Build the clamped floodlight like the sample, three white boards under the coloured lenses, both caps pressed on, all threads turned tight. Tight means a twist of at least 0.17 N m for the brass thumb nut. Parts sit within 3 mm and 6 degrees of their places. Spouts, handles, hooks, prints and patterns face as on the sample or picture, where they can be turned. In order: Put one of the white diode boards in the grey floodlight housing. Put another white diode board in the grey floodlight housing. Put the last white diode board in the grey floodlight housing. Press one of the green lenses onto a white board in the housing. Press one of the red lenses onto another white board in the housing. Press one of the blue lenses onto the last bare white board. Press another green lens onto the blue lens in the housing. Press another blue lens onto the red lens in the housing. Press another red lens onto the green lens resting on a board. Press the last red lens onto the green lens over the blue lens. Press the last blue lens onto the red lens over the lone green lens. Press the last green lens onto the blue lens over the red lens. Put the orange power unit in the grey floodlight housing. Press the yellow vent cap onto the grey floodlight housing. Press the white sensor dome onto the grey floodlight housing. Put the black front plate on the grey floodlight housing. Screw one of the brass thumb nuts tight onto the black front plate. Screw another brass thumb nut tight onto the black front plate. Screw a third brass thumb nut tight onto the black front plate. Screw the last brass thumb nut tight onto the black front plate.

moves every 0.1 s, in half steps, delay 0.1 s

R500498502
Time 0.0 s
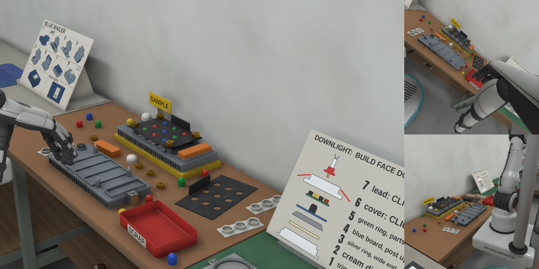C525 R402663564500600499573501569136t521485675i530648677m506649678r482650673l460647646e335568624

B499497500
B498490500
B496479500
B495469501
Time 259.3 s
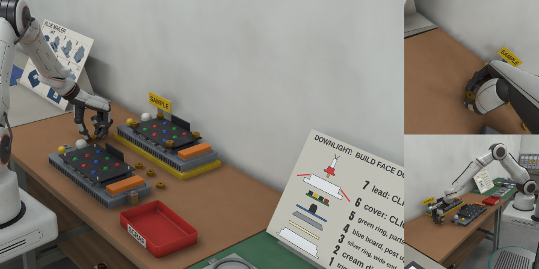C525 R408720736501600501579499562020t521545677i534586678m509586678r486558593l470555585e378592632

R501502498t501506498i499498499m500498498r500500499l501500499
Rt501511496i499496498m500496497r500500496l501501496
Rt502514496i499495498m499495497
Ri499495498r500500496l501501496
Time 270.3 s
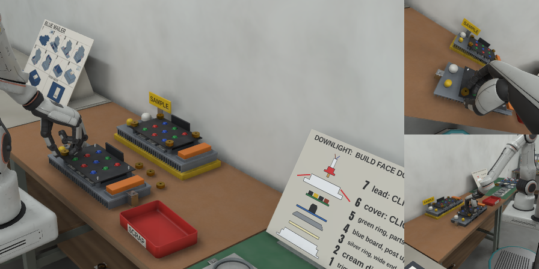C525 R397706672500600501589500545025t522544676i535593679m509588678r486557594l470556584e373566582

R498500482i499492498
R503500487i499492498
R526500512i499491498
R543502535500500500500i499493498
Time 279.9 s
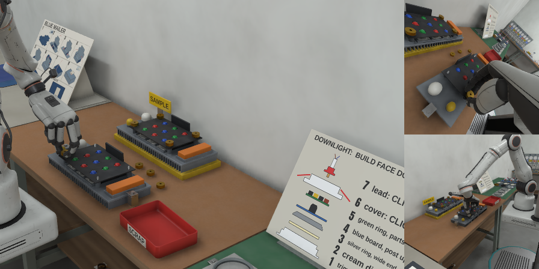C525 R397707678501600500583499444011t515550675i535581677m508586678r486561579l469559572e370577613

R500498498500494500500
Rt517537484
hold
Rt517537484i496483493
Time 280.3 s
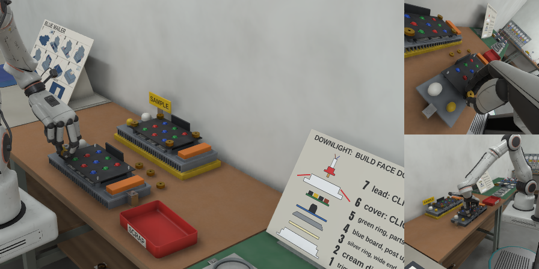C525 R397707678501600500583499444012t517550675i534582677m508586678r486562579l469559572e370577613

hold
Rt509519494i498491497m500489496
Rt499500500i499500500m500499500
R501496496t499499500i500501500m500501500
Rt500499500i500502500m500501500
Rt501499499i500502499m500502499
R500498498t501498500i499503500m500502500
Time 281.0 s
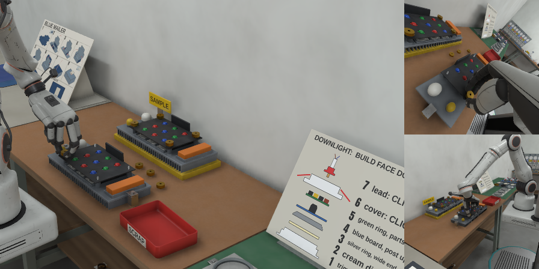C525 R397707677501600500583499444017t516547676i535584678m508588678r486562579l469559572e370577613

Rt503494500i499506500m500505500r500497504l501498504
R500496498t504495501i499506501m501504500r500498504l500498505
Ri499506501m501501500r500497509l501497509
Ri500502501r500499506
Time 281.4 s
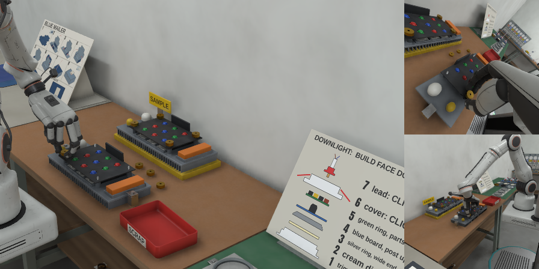C525 R396706677501600500583499444027t519543676i534590678m508592678r486559583l469557575e370577613

Rt501500500i500499500l500500504
Rr500500503l500500503
Rr500500503
R501492498l501500502
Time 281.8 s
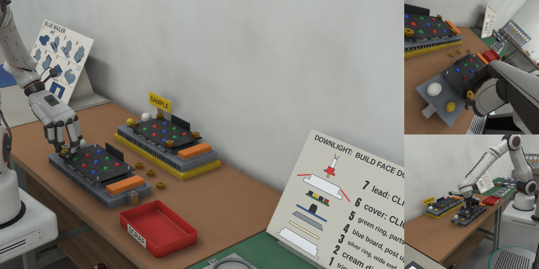C525 R396706677501600500583499444028t521542676i533591678m509591678r486558589l469556582e370577613

R501482498r500500503l501500502
R511470495t501498500i500502500m500502500r500499502
R530458489500502500500r500499502
R556458478500504500500
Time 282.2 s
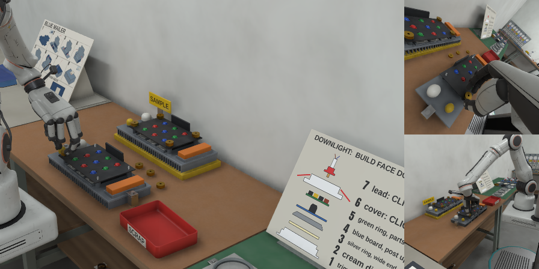C525 R397703677501600500583499444028t521542676i533591678m509591678r486558593l470556585e371576611

R581468470500504500500
R598480464500504500500
R602490463500506500500
R604496462500506498500
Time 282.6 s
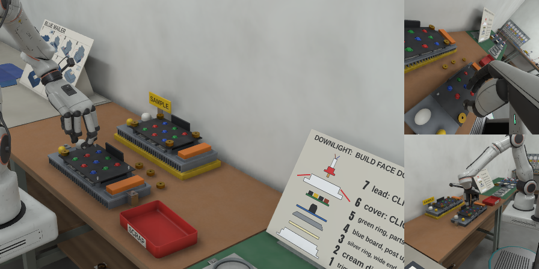C525 R413696672500600500581500442031t522540676i533593678m509593678r486557594l470556585e376572603

R602498463500506498500
R602500463499506496500
R604502462499506496500
R602504463500506498500
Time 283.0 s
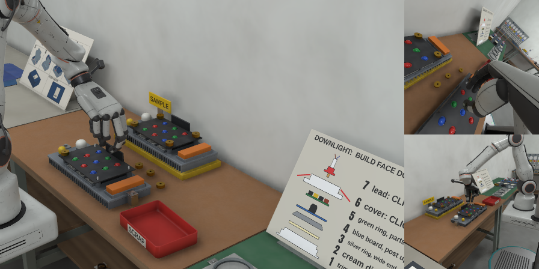C525 R436695664500600500579500438031t522540676i533593678m509593678r486557594l470556585e383572600

R604510462500506498500
R602518463501504496500
R598530464501504496500
R581542468499504496500
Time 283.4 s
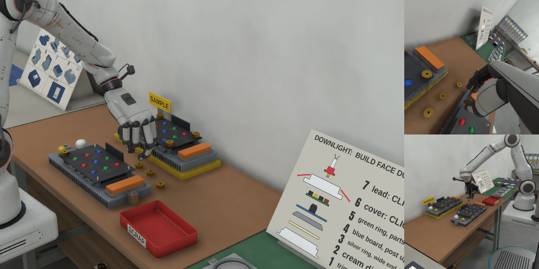C525 R458698656499600500576500435031t522540676i533593678m509593678r486557594l470556585e390573601

R558554478499504496500
R532552488
R513538495
R501520498500502498500
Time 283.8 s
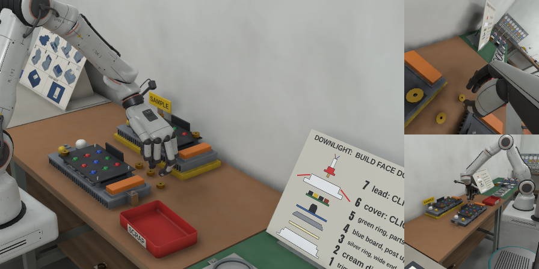C525 R472708651500600500574500433031t522540676i533593678m509593678r486557594l470556585e399578606

R498508499
hold
hold
hold
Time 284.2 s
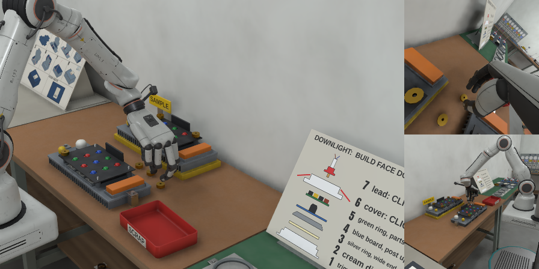C525 R472711651500600499574499433031t522540676i533593678m509593678r486557594l470556585e400579607

R500510498
R500522500
R502530500
R502530500
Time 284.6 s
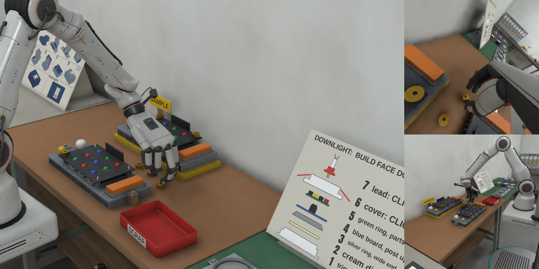C525 R472715651500600499574499433031t522540676i533593678m509593678r486557594l470556585e401580609

R500526498
R500520498t500502500i500497500m500497500
R500512498t500504500i500495500m500495500
R500506498t500504500i500495500m500495500
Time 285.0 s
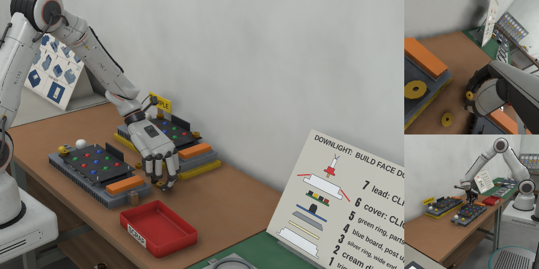C525 R473720651500600499574499433029t522541676i533591678m509592678r486557594l470556585e403582612

Rt500504500i500495500m500495500
Rt500504500i500495500m500495500
Rt500504500i500495500m500495500
Rt500501500i500495500m500499500
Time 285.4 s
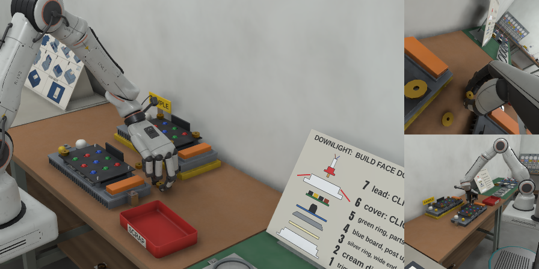C525 R472720652500600500574499433020t522543677i534585678m509586678r486557594l470556585e403583612

R500502498t500502500i500499500m500499500
Rt500507498i500498499m500497498r500500499l500500499
Rt501511497i499496498m500494497r500500496l501500496
Rt502514496i499494498m500493497
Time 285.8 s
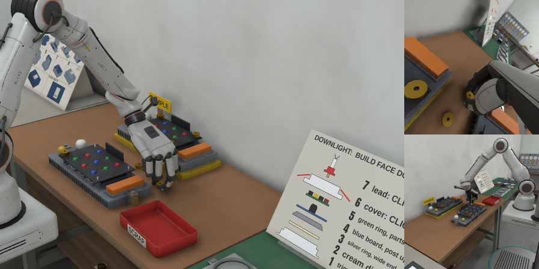C525 R473720652500600500574499433019t521544677i534583678m509585678r486557593l470556584e403583612

R499502496r500500496l501501496
Rr500500496l501501496
R499500496r500500496
R499492496t501513497r500501496l500501497
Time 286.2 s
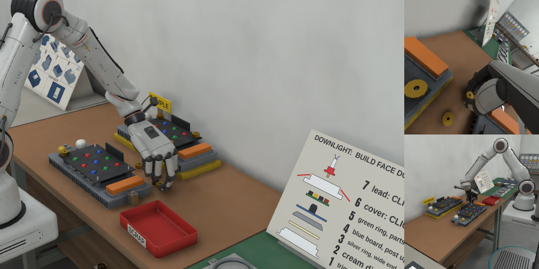C525 R472721652500600500574500433017t522545676i534583678m509584678r486557587l470557579e403583612

R499480496r499501496l500501497
R495458497500496498500t501509498i499496499m499495498r499501496l500501497
R486442495500492500500r499501496l500501497
R467432490500488500500l500501497
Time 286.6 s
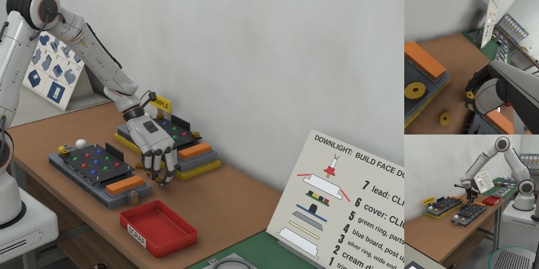C525 R472715651501600499575499434017t522545677i534583678m509585678r486558583l470558575e401581610

R447430484500484500500t501511497i499495498m500494498r500502498
R427442479500482500500t501512497i499494498l500501498
R416458475500482500500r500502499
R409472473500480500500m500493497r499502499
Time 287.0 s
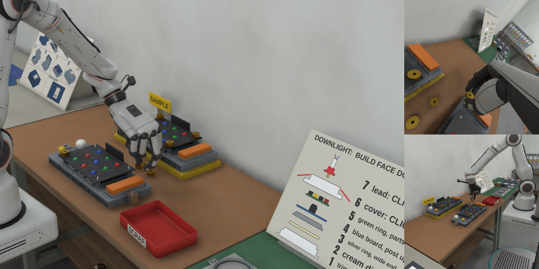C525 R459701648502600500583498444017t522545676i534583678m509585678r486560580l469559572e390572597

R407482471500480502500
R404490470499482502500
R408496471499484502500
R422508476499486502500
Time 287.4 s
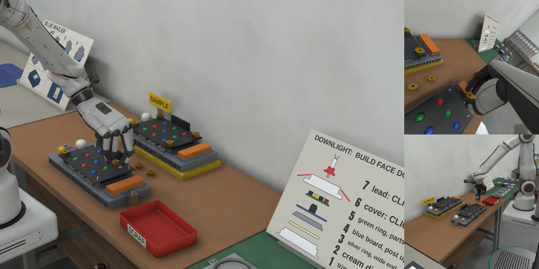C525 R438698641503600500590497456017t522545677i534583678m509585678r485561580l469560572e378566581

R442518481499490504500
R467524490499494504500
R487520497
R498512499t501511497i499495498m499494497
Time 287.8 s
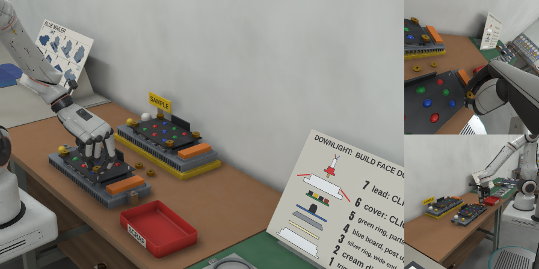C525 R428702638502600500593498463017t522545677i534583678m509585678r485561580l469560572e375566575

R500504500500500502500t501509498i499496499m499495498
hold
hold
hold
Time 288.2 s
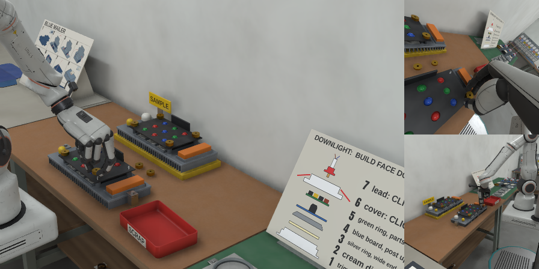C525 R427703638501600500593499463017t522545677i534583678m509584678r485561580l469560572e375566577

R502502500
R504504499
R501506498
R500508498
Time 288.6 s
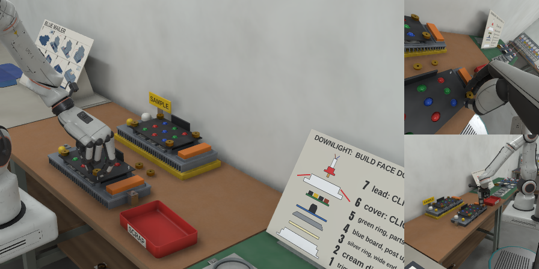C525 R428704638501600500593499463017t522545677i534583678m509584678r485561580l469560572e376566577

R500510498
R502510500
R501512498
R500496498t501511497i499495498
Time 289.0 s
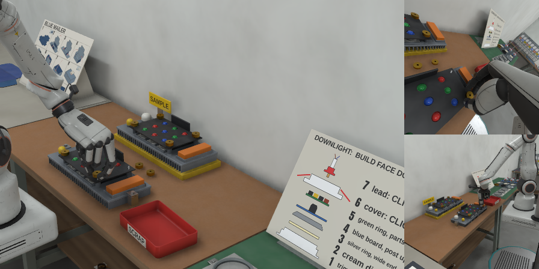C525 R428706638501600500593499462017t522545677i534583678m509584678r485561580l469560572e376566579

R500488498
Rm500494498
hold
hold
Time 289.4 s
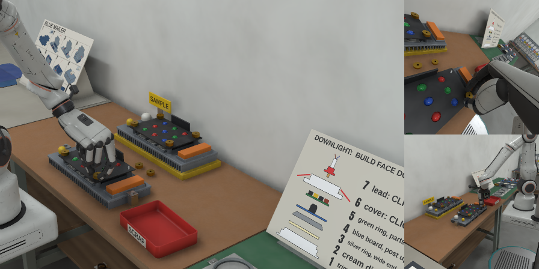C525 R428705638501600500593499462017t522546676i534583678m509585678r485561580l469560572e376566579

hold
R500502500t499508498i499496499m500495498
R500508500
R500510498
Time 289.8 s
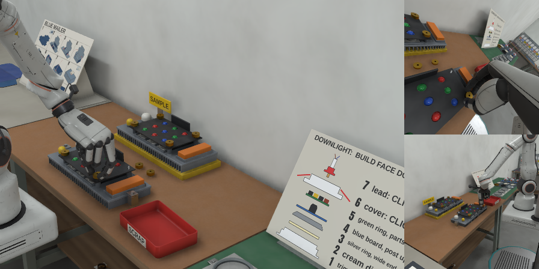C525 R428705638501600500593499462016t522546676i534583678m509585678r485561580l469560572e376566579

R500510498
R500498498t500510497i499495498m499493497
hold
hold
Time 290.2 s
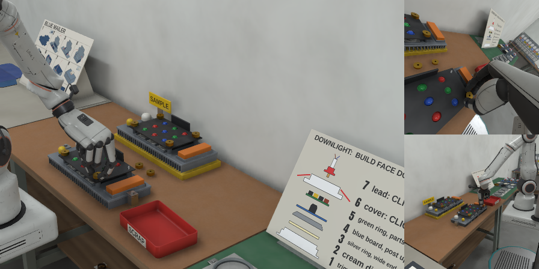C525 R428705639501600500593499462016t522546676i533582678m509585678r485561580l469560572e376566579

hold
hold
hold
R500494498t500511497i499495498m500493497
R500490498
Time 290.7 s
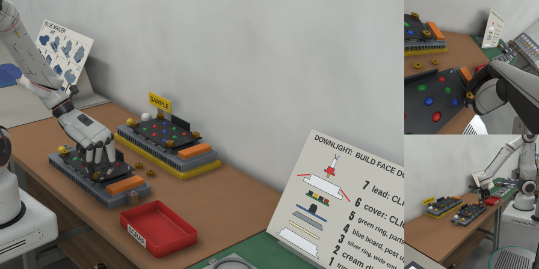C525 R428705639501600500593499463016t522546676i533583678m508585678r485561580l469560572e376566579

R500486498t500507498i500497499m500494497
R501486498m500495498
hold
hold
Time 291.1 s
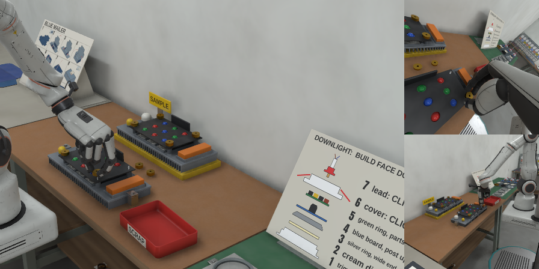C525 R428703638501600500593499463016t521545676i534582677m509584678r485561580l469560572e375566577

hold
hold
R503502497
R503506497t500509498
R501510498
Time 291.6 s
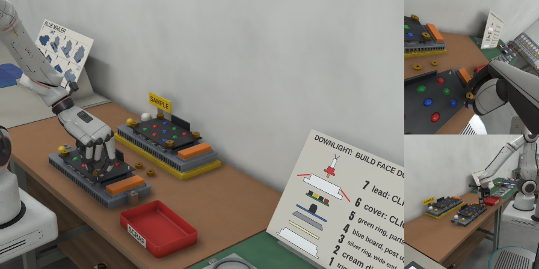C525 R428703638501600500593499463016t521545676i534582677m509584678r485561580l469560572e376566577

R501510498t501510498m500494498
R500498498t501511497i499496499
R500498498t501512497
Rm500493497
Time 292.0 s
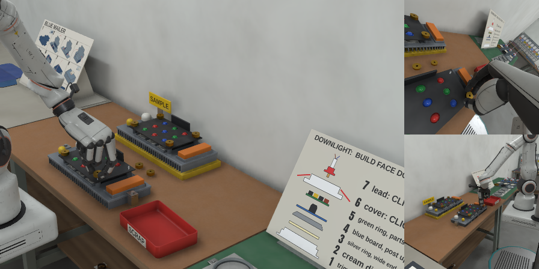C525 R428704638501600500593499462016t522545676i534582677m509584678r485561580l469560572e376566577

hold
hold
hold
hold
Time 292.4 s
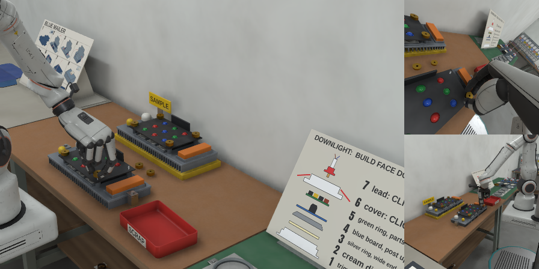C525 R428704638501600500593499462016t522545676i534582677m509584678r485561580l469560572e376566577

R501504498
R501508498
R500512498
R500498498
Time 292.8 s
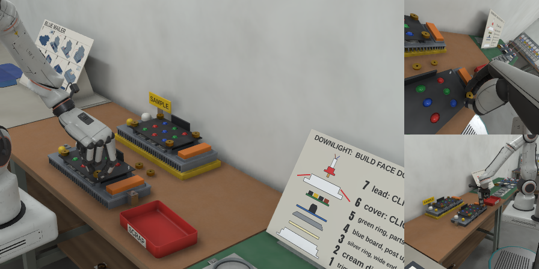C525 R428704638501600500593499462016t522545676i534582677m509584678r485561580l469560572e376566578

hold
hold
hold
hold
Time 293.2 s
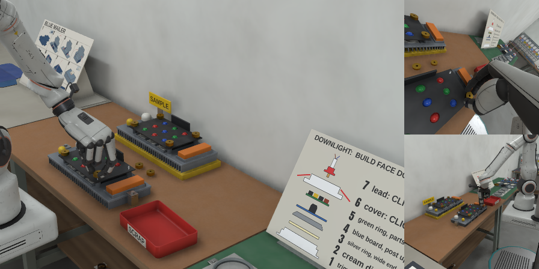C525 R428704638501600500593499462016t522546676i534582677m509584678r485561580l469560572e376566577

hold
Rt500508498i499498500m499495498r500501499
R503498497503500505500
R505496497505500511500
R503496497505500513500
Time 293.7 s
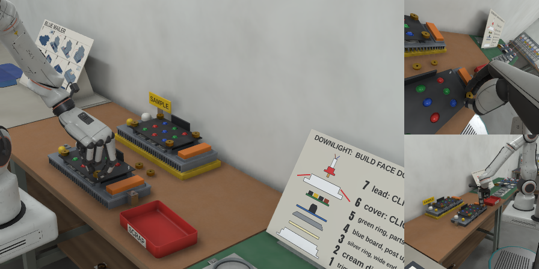C525 R428704638500600501593501462016t522545676i533582678m509584678r485561579l469560572e376566576

R502496501508500515500
R502498500
R502502500
R500504500t500510497
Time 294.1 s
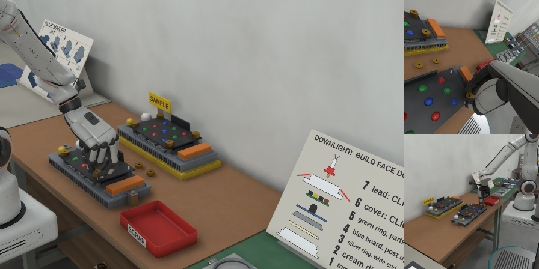C525 R428703638490599505592511463016t522545676i533582678m508584678r486562579l469560572e375566573

R500506498
R500508498i500497498
R500510498t500509498m500494498
R500508498
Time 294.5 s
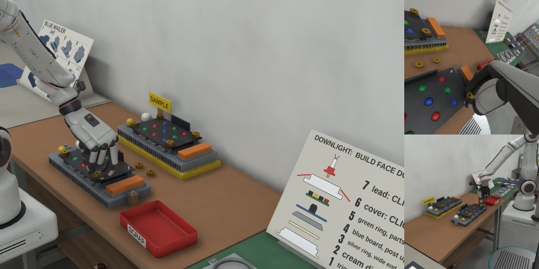C525 R428705638491599505592510463016t522546676i533582678m508585678r486562579l469560572e376566574

R500506498
R499506496t500512497i499496499m500494498
R500498498
hold
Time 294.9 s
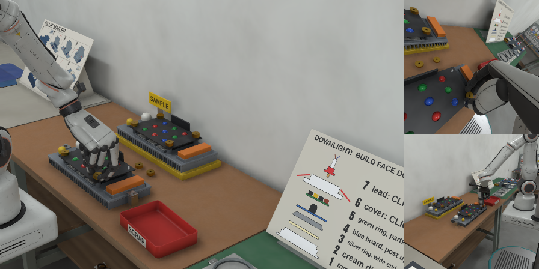C525 R428706638491599505592510463016t522545676i534582677m509584677r486562579l469560572e376566575

Rt499512497
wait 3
Rt499509497m500494498
R501498498t500503499i500499500m500498499
Rt500499500i500501500m500501500
R500500498t500499500
R494502499496500491500t500499500i500502500m500502500
R490502500491500482500t500498500i500503500m500503500
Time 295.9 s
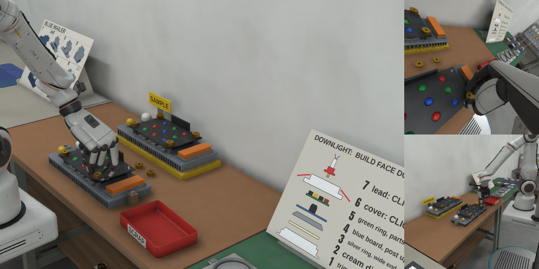C525 R428705638492600504592509463019t522544677i534583678m509586678r486562579l469560572e376566575

R492502502492498485500
Ri500502500
R500500500500500500500t500501500
R501500498t500501500
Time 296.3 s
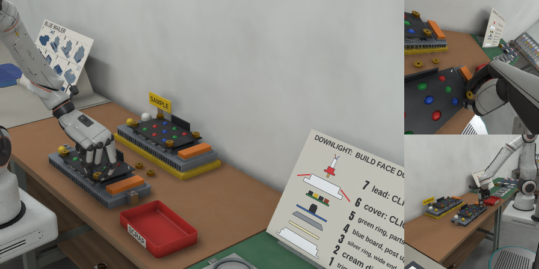C525 R428706638500600500593500463024t522542677i534587678m509588678r486562579l469560572e376566579

Ri500499500m500499500
R505500497i500501500m500501500r501499502l500499502
R509500496r501498506l500498505
R515500504t499501500m500501500r501498505l500498504
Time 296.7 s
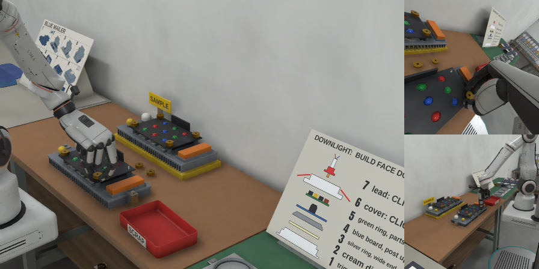C525 R428706638500600500593500463024t522543677i534587678m509589678r486561580l468559573e376566579

R522498515
R530500513t500504499r499499503l501500502
R527500510t501506499l501500502
R493498520t501507498r499499503l501500502
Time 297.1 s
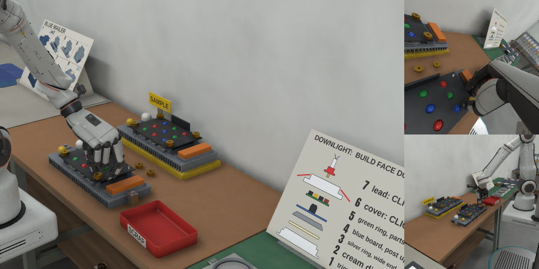C525 R433706641499600500593501463028t522539677i534588678m509589678r486559586l469558577e378566582

R459496533501502498500t500507498r500499502l500500502
R465496510t500502499r500500503l500500502
R490498476500500500500t499499501r500500503l500500502
R490500449t499498501r500500503l501500502
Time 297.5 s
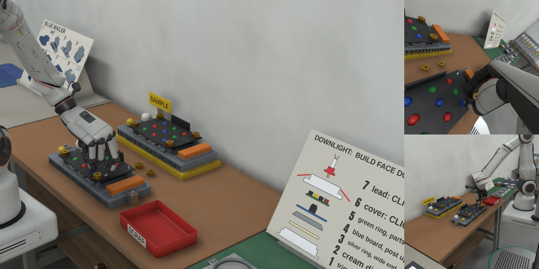C525 R428705644501600500593499462022t522546676i534588678m509592679r486558589l469557580e377567584

R479500439m499495498
R472498451t500499500r500499501l501499501
R477500466498502500500m500499500l500499501
R513502478i498495499
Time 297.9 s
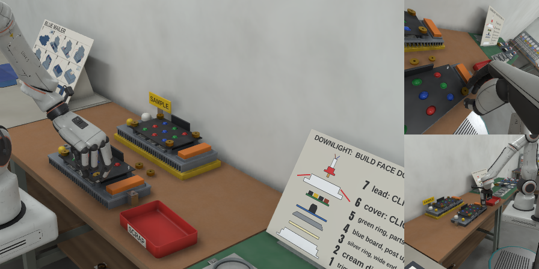C525 R424706634501600501593500462025t521544677i535593679m508588677r486558591l469557581e375566575

R551502488i498495499l501499501
R537502501r500500501l501499501
R502500518500500500500i500501500l501500502
R493498529r500500501l500500502
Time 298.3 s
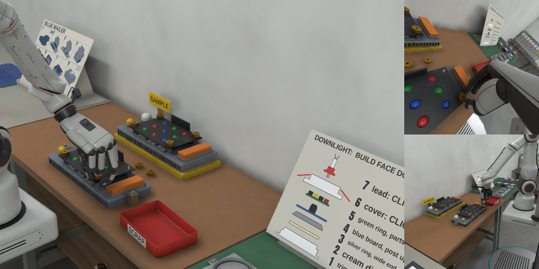C525 R429706632499600500592500462023t520543676i533588678m509589678r486557592l470556583e375566575

R500498533r500500501
R512500532t504501500
R521500526t505503500l501500500
R530498515t505505500
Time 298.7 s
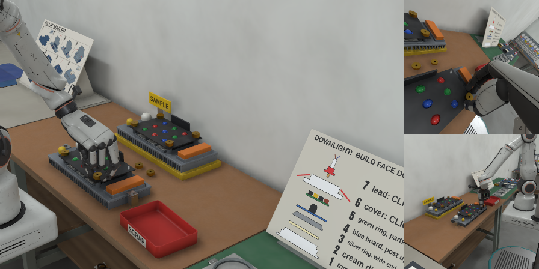C525 R430706639500600500592500462028t519540677i533589678m509589678r486557593l469556584e377566580

R529498509502502500500t504507499
R493498522t502508499
R459498533t500507498
R465496510t498501500
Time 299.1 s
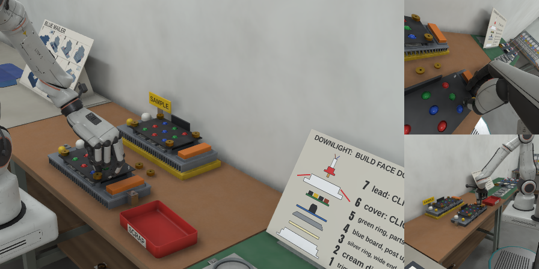C525 R431706643500600500592500461022t524546677i533589678m509589678r486557593l470556584e378567584

R488498476t497498500
R490500449
R479500441t499498500m499495498
R472498453
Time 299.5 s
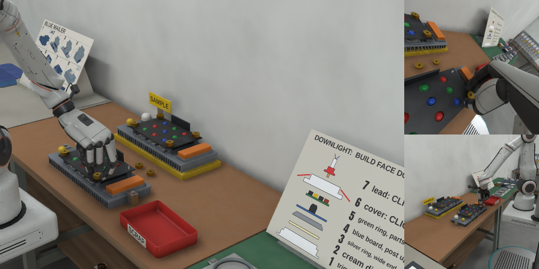C525 R427706638500600501592500461024t521545677i534590678m509590679r486557593l470556584e376566580

R475500467498502500500i500497500m500499500
R513502476m500501500
R552502485i499494499
R537502501i500498499
